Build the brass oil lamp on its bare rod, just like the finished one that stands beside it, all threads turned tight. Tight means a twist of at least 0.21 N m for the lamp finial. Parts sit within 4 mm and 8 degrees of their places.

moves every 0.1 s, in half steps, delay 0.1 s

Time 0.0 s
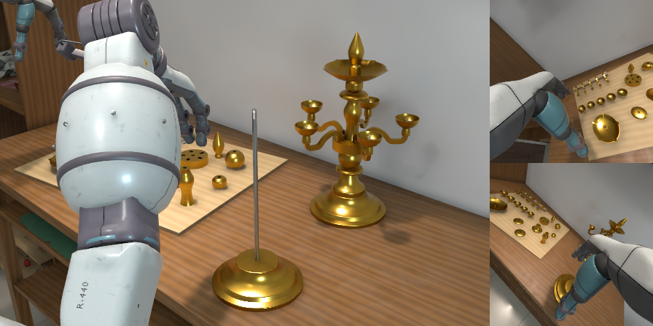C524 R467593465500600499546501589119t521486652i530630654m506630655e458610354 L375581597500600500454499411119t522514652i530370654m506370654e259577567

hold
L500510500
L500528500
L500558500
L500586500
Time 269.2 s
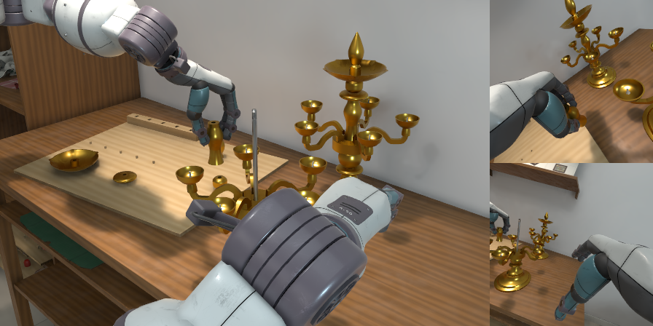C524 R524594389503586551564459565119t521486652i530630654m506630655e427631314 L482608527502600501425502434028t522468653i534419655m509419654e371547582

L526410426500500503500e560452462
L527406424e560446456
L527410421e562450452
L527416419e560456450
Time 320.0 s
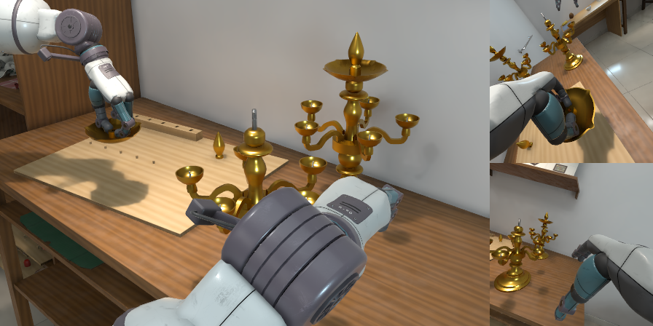C524 R524594389503586551564459565119t521486652i530630654m506630655e427631314 L425620554498600500422498562006t524461633i526423636m509445579e298557593

L575446417499508499500e599498508
L575446417499508499500e603494504
L575446417499508499500e608490500
L575446417499508499500e606488495
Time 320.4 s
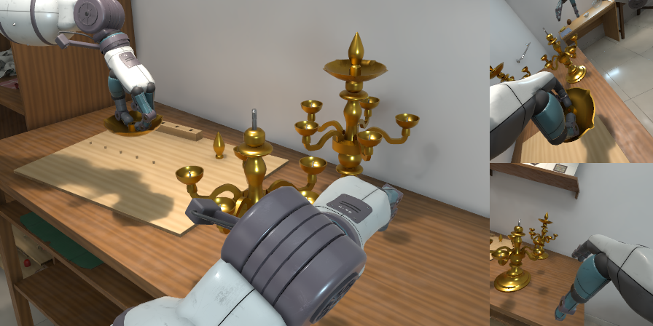C524 R524594389503586551564460565119t521486652i530630654m506630655e426631314 L440610538498600500425499567006t524461633i526423636m509445579e318557594

L574446418499506499500e611486488
L574446418499506499500e609484484
L577448418499508499500e608482480
L577446418499508499500e608480474
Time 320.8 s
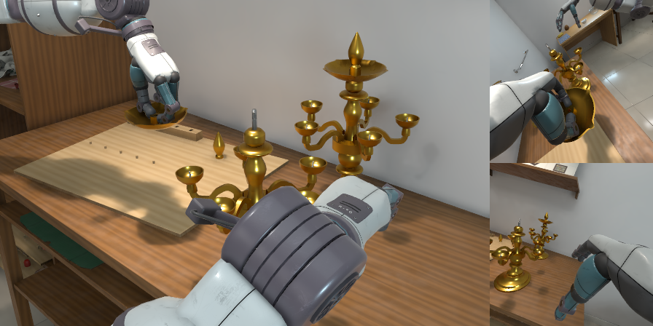C524 R524594389503586551564460565119t521486652i530630654m506630655e427631314 L456600521498600499429499570006t524461633i526423636m509445579e340554593

L575446417499508499500e610476467
L574448418499506499500e605476463
L575448417499506499500e601474458
L575446417497508497500e603472451
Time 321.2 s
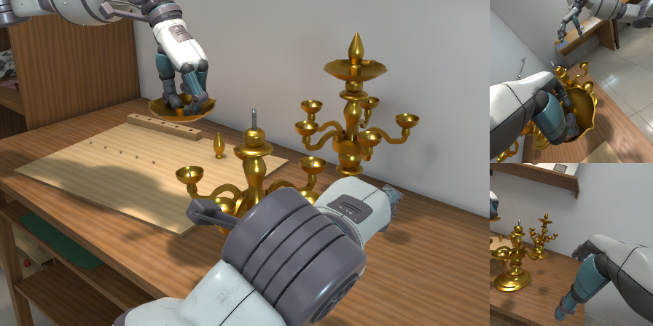C524 R524594389503586551564460565119t521486652i530630654m506630655e427631314 L471590505498600499433500574006t524461633i526423636m509445579e362550586

L573448417499508499500e597474448
L574448418500508497500e593474444
L574444418500506497500e590468438
L574448418499506499500e591472433
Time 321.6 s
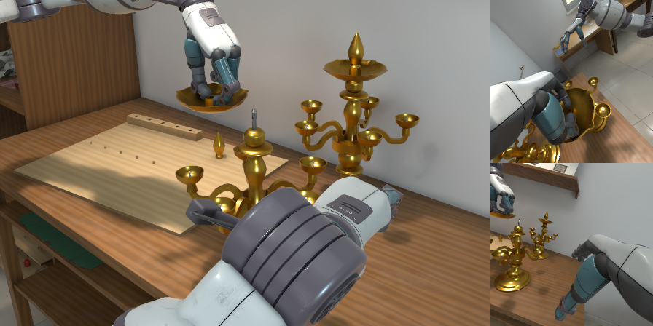C524 R524594389503586551564460565119t521486652i530630654m506630655e427631314 L487580489499600498437501577006t524461633i526423636m509445579e383544576

L568454427499506499500e578474437
L556466440499506499500
L538486461500504497500
L516512482
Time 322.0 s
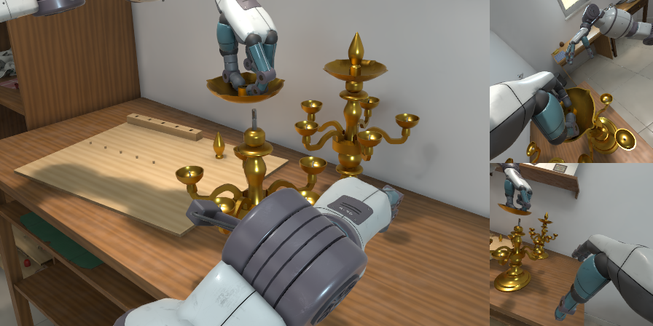C524 R524594389503586551564460565119t521486652i530630654m506630655e427631314 L501571474499600498440501580006t524461633i526423636m509445579e399539563

L503522497
L499516501
L499504501
hold
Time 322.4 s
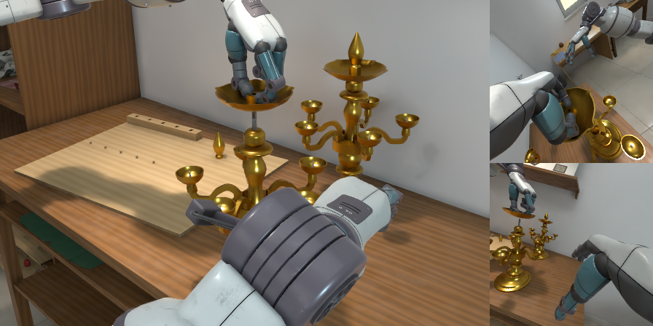C524 R524594389503586551564459565119t521486652i530630654m506630655e427631314 L503574471500600498441502581006t524461633i526423636m509445579e401541561

hold
hold
hold
L499498501
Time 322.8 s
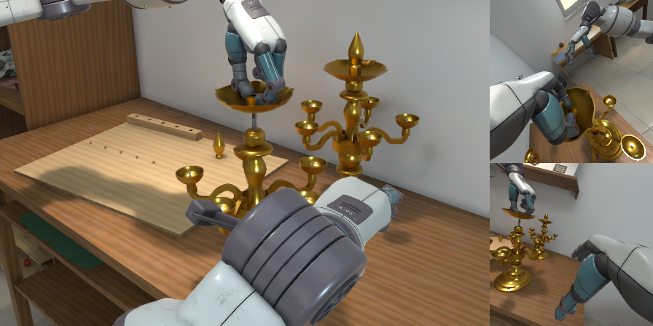C524 R524594389503586551564459565119t521486652i530630654m506630655e427631314 L503574471500600498441502581006t524461633i526423636m509445579e401541561

L497500503
hold
L499498501
L500500500
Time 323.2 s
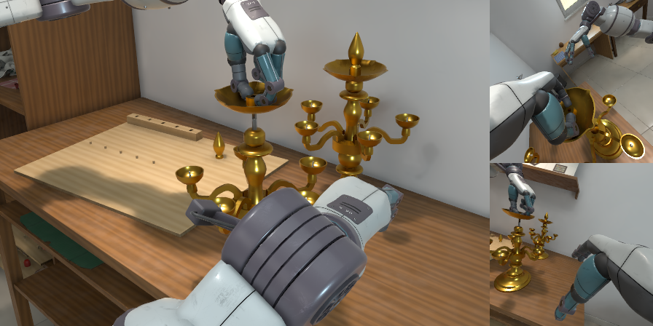C524 R524594389503586551564459565119t521486652i530630654m506630655e427631314 L503575472500600498441502581006t524461633i526423636m509445579e401542562

L500504500
L500508500
L500506500t501486494i503516491m500499500
hold
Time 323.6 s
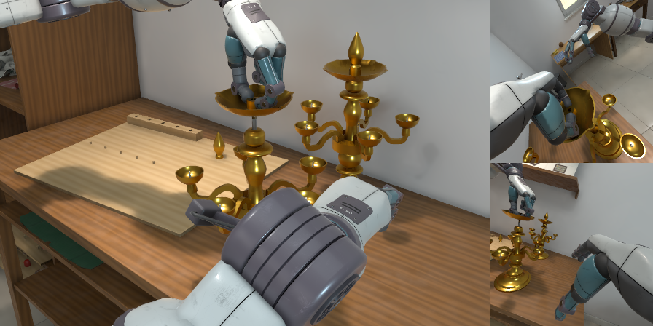C524 R524594389503586551564459565119t521486652i530630654m506630655e427631314 L503576472500600498441502581006t524461633i526423636m509445579e401543562

hold
hold
hold
L497504500
L497512500499498499500
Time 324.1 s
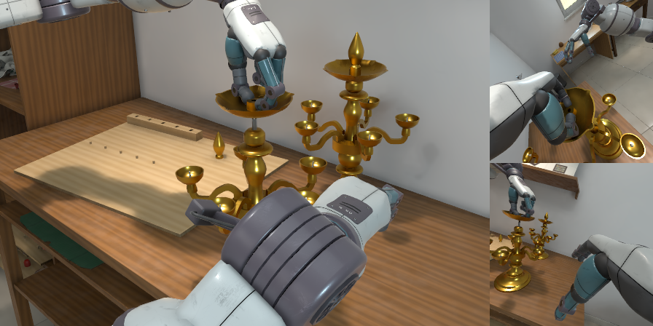C524 R524594389503586551564459565119t521486652i530630654m506630655e427631314 L503577472500600498441502581006t524461633i526423636m509444579e401543562

L497524500
L500530500e496512504
L500528500e499508501
L500524500t502489496i503512493
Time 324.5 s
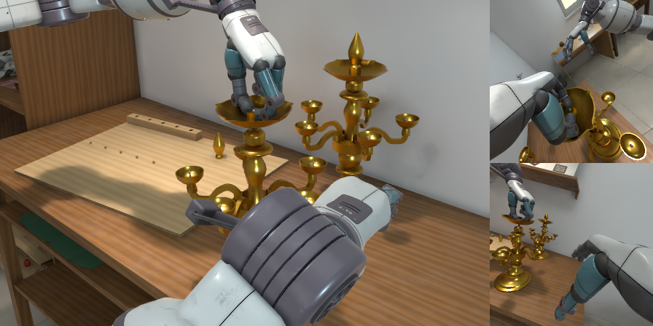C524 R524594389503586551564459565119t521486652i530630654m506630655e427631314 L503582472501600497440503580006t524461633i526423635m509444579e400545562

Lt501496499i501504498
L497502500t500501500i500499500
hold
Lt500501500
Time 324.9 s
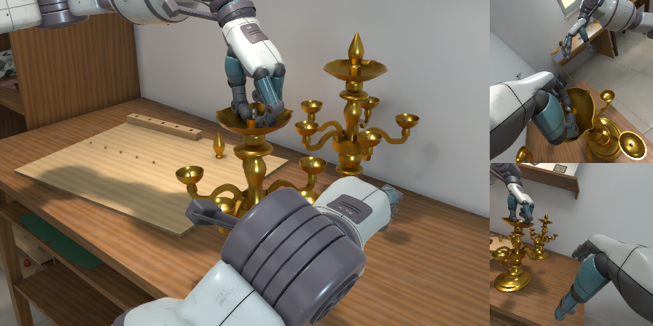C524 R524594389503586551564459565119t521486652i530630654m506630655e426631314 L503584472501600497440503580008t524461633i526422636m509444579e400546563

L500500500t500502500i500500499
Lt500503500i500499500
hold
hold
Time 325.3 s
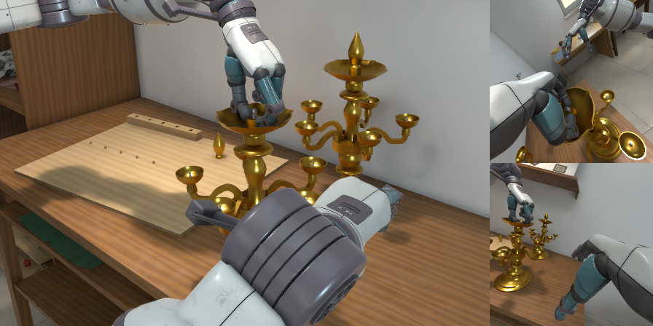C524 R524594389503586551564459565119t521486652i530630654m506630655e426631314 L503584472500600497440503580010t523463633i526421636m509444579e400546563

L500496500t500504500i499497500
L500494500t500505500
hold
Lt501504500
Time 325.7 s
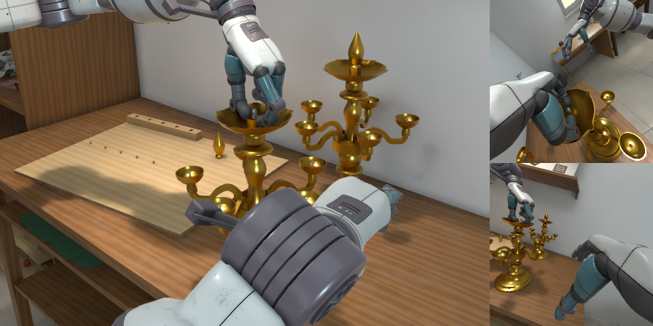C524 R524594389503586551564459565119t521486652i530630654m506630655e426631314 L503583471500600497440503580014t524466633i526418636m509444579e400546562

hold
hold
Lt500501500
Lt500501501
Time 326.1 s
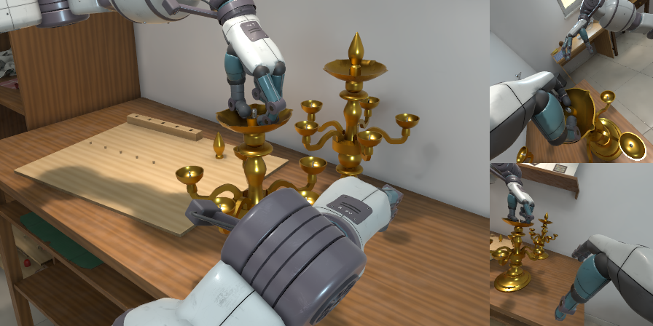C524 R524594389503586551564459565119t521486652i530630654m506630655e426631314 L503583471500600497440502580016t524468632i526418636m509444579e400546562

L499492501t499500501
L499478501t499500500
L500456500t499500501
L500434500t500499500m500501503e503464494
L500428500t500498500m500502508e504458493
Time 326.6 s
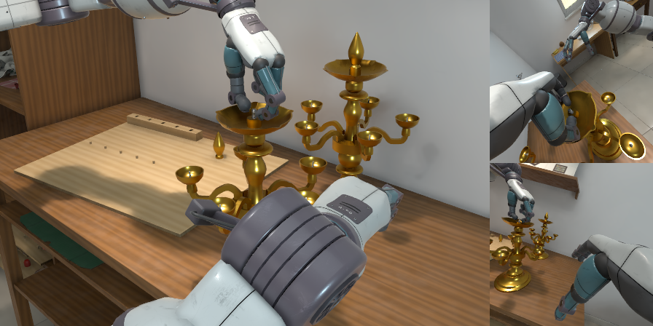C524 R524594389503586551564459565119t521486652i530630654m506630655e426631314 L502579472501600497440503580016t524467633i526418636m509444579e400544562

L500440500m500502509
L500468500m500501509
Lm500499506
Lm500499504
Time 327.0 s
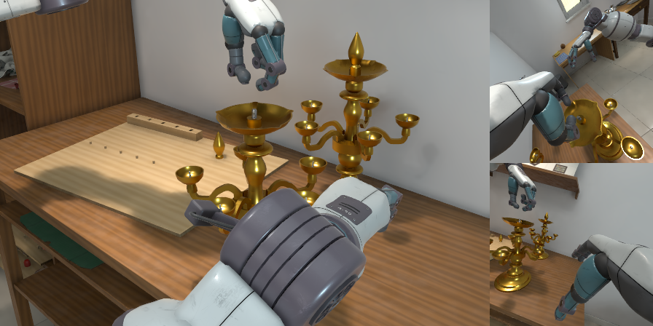C524 R524594389503586551564459565119t521486652i530630654m506630655e427631314 L502567472501600497440503580013t524466633i526418636m509446588e401538561

L500502500
Lm500500502
hold
Lt501504505i500495506m499500506
Lt501515516i501480517m498496525
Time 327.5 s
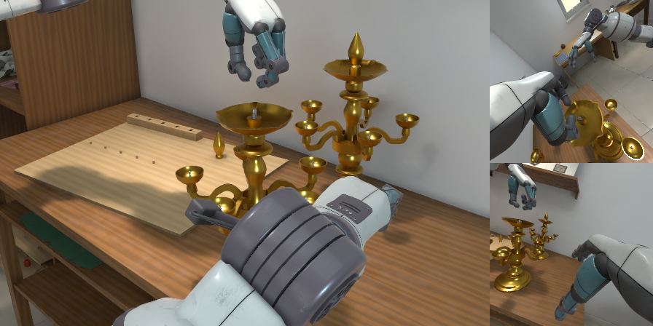C524 R524594389503586551564459565119t521486652i530630654m506630655e427631314 L503567472501600497440503580013t524465633i526418636m509446593e401538561

Lt502534520i504464518m498470550
Lt499537515i504464511m500442553
Lt498529505i507474502m502431535
Lt497516499m502451512
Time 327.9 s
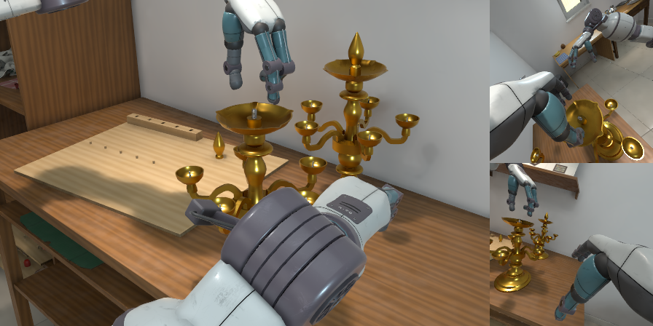C524 R524594389503586551564459565119t521486652i530630654m506630655e427631314 L503567472501600497440503580074t525496654i528383655m507420643e401538561

Lt498509498i504495499m501475501
hold
hold
L498500510500496500500t499497501i500503501m500502500
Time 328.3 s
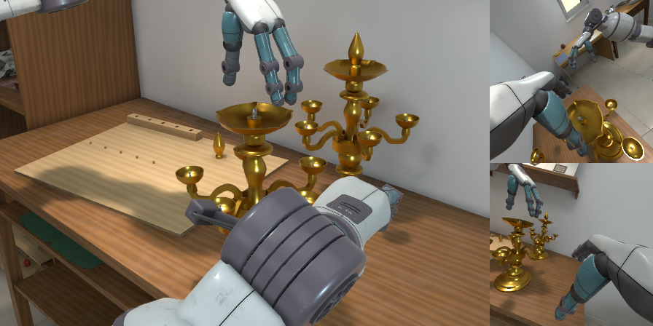C524 R524594389503586551564459565119t521486652i530630654m506630655e427631314 L503567472501600497440503580119t522513652i533371654m509370655e401538561

L495502524500490500500t500493501i500507501m500506500
L489506555500482500500t500490501i500510501m500509500
L485512583500472500500t500489500i500511500m500511500e445498547
L481518613500462500500t500489500i500510500m500511500e422492561
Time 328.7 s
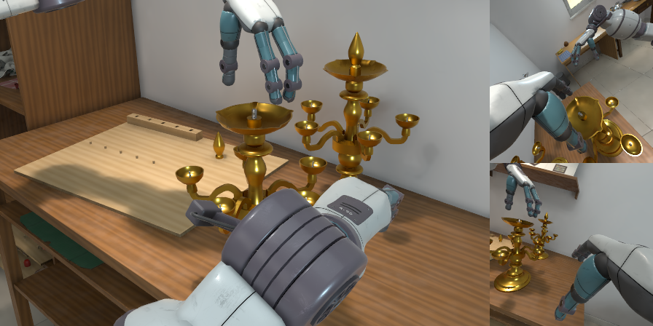C524 R524594389503586551564459565119t521486652i530630654m506630655e427631314 L502568476501600497435503576109t522506653i533378655m509375654e397538564

L476520628500456500500t499489500i500510500m500511500e415492562
L474522635500454500500t500489500i500510500m500511500e412498559
L476524634500454500500t500489500i500510500m500511500e411504555
L479526631501454499500t500489500i500510500m500511500e418498545
